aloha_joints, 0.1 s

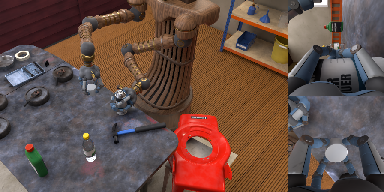R joints 4 100 -83 64 92 -94 123, 783 125 882, 12 7 -99, 46 -89 0, 55, tips 0 -38 178, 38 0 178, -1 36 178, -38 0 178. L joints -65 67 106 133 23 -67 -39, 742 288 818, 100 8 -3, 3 -71 -71, 2, tips 0 9 170, 9 0 170, 0 -13 170, -10 0 169. Torso joints 18. Camera 1372 1265 2064, -48 -52 -71, -74 67 0
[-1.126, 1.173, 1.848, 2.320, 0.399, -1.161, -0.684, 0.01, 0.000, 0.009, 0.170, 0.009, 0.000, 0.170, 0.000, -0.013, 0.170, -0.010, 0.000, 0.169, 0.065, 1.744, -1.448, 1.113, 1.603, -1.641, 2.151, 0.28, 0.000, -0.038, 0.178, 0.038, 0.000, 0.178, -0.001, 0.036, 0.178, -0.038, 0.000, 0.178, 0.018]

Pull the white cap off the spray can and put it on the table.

[-1.125, 1.178, 1.843, 2.324, 0.386, -1.164, -0.680, 0.00, 0.002, -0.016, 0.149, -0.016, 0.010, 0.151, 0.004, 0.000, 0.163, 0.012, 0.009, 0.153, 0.083, 1.700, -1.487, 1.157, 1.583, -1.585, 2.170, 0.20, 0.000, -0.007, 0.161, -0.008, 0.002, 0.149, 0.001, -0.008, 0.150, 0.007, 0.000, 0.150, 0.017]
